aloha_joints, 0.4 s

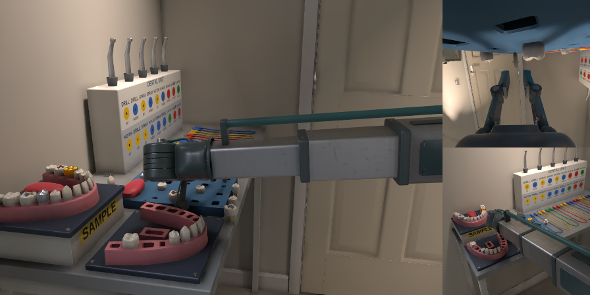R joints -3 85 139 141 -65 -108 -74, 718 -156 921, -30 -88 -37, 94 -33 3, 24. Torso joints 584. Base. Camera 538 674 1241, 19 -94 -30, -98 -20 -1
[-0.060, 1.477, 0.139, 0.141, -1.137, -1.891, -1.294, 0.25, 0.584, 0.000, 0.000, 0.000]

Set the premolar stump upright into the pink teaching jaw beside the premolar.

[-0.015, 1.526, 0.136, 0.138, -1.106, -1.888, -1.329, 0.25, 0.584, 0.000, 0.000, 0.000]
